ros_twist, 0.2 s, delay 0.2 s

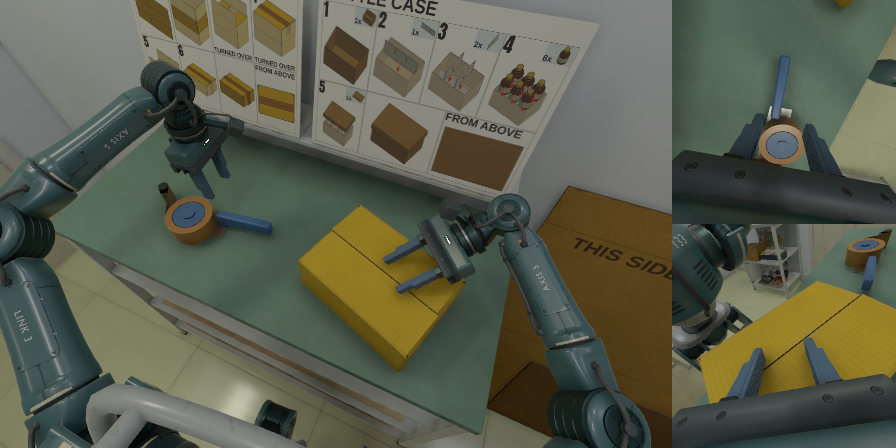R 465 -42 125, -56 67 -50, 77 64 0, 50. L 488 353 170, -3 -8 -100, -99 -10 3, 50. Base. Camera 167 -62 679, 52 24 -82, 41 -91 -1

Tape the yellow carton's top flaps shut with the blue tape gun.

right_twist: {linear: {x: 0.000, y: 0.000, z: 0.000}, angular: {x: 0.00, y: 0.00, z: 0.00}}
right_gripper: {position: 0.050}
left_twist: {linear: {x: 0.004, y: 0.015, z: -0.122}, angular: {x: 0.04, y: 0.00, z: 0.01}}
left_gripper: {position: 0.050}
cmd_vel: {linear: {x: 0.000, y: 0.000}, angular: {z: 0.00}}
